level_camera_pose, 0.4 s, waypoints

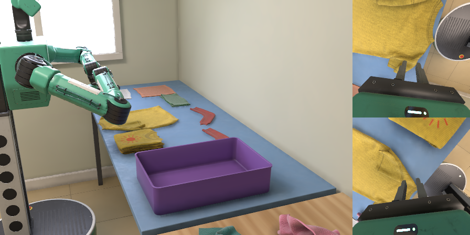R -342 626 1815, 17 98 7, -47 14 -87, 26. L -432 638 2026, 19 98 8, -92 21 -34, 26. Base. Camera 740, -1 34 94, 100 2 0
R414657704517598507453514413026 L392659756519598508408521466026 B500500500

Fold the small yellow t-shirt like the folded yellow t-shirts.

R450650692510599503485505401026 L412658749509600504408510461026
